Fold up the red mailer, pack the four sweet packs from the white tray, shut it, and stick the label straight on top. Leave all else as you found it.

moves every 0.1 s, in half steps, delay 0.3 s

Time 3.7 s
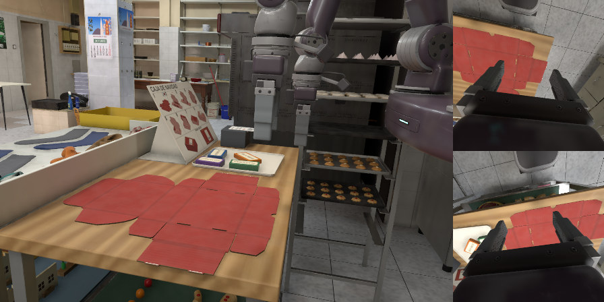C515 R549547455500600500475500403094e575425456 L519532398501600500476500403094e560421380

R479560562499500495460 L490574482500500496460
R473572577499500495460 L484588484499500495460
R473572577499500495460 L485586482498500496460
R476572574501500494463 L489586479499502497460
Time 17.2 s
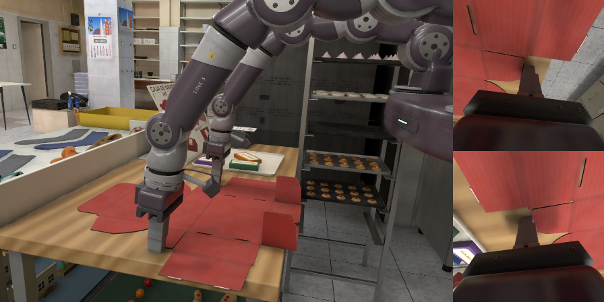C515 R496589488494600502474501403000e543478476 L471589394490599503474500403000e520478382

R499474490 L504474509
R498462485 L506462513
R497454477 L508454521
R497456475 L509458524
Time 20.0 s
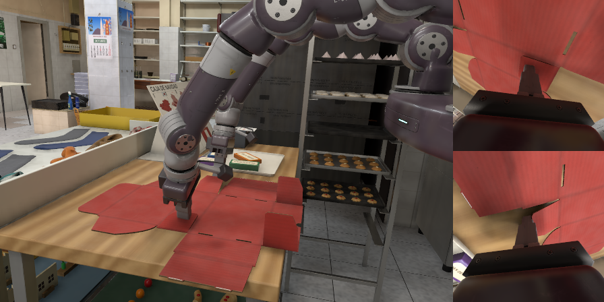C515 R497585484486596475474472407000e546477483 L481586426501590543476542413000e522480387

R483490434497500501500
R485502440
R488510446
R489516452
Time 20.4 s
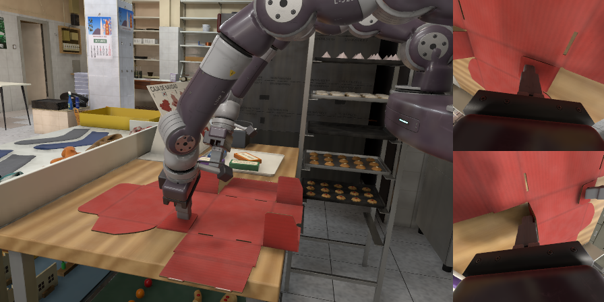C515 R493579471483591462477459412000e546473479 L481586426501590544476543413000e522481387

R491528464
R494536478
R499526490 L503504499
R501504498 L504496498
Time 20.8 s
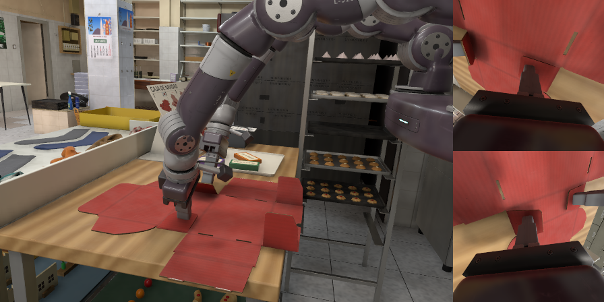C515 R490581459483591461476458412000e543476472 L481586426501590544476543413000e522481387

R504464509505500499500 L502464489493500503500
R507428520514500497500 L498428480488500504500
R512414535524500495500 L493414465478500506500
R515420549532500493500 L490420450468500507500
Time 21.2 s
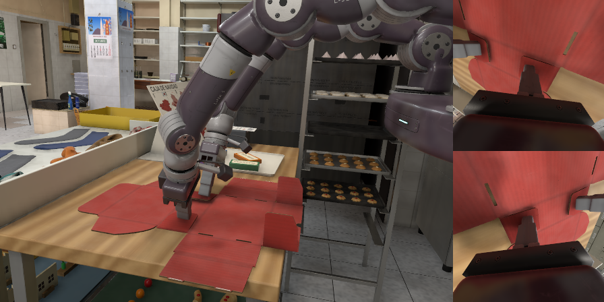C515 R489586456483590461476458412000e543480471 L481586426501590544477543413000e522480387

R519442570533500492500 L484442430467500508500
R522466581531500491500 L480464420470500508500
R514484555520500493500 L485482447479500504500
R505494519
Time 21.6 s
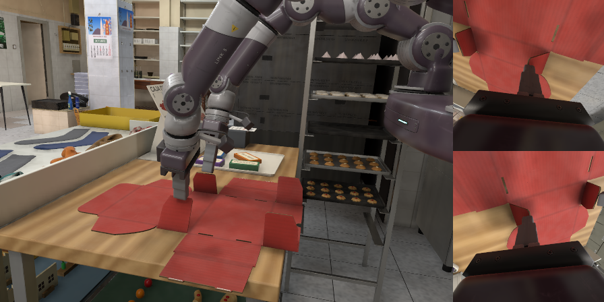C515 R491570463486596476475473407000e545464469 L479570418497596529475527407000e525464387

L500498496
hold
hold
hold
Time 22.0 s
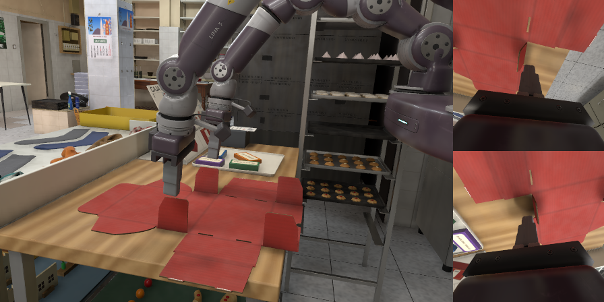C515 R494566474490599490474487404000e547459471 L476566408494599515474513404000e526459385

R536498487503472499540 L521498508501530505540
R568498473507442500540 L539496516502560508540
R580498468507432500540e512480488 L547494519504570509540e508480507
R582498468505432499540 L547496519504570509540
